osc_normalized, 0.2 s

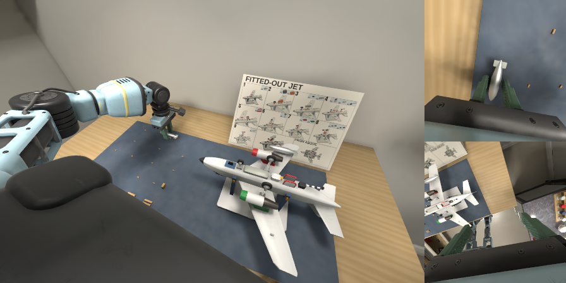R 421 -304 412, 0 0 -100, 0 -100 0, 110. L 546 478 32, 0 0 -100, -99 -13 0, 30. Base. Head 29 46. Camera 167 38 549, 61 33 -72, 48 -88 0

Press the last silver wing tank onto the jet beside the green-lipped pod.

[0.000, 0.000, 0.000, 0.000, 0.000, 0.000, -1.00, 0.000, 0.000, 0.000, 0.000, 0.000, 0.000, 0.45, 0.000, 0.000, 0.000, 0.000, 0.000]
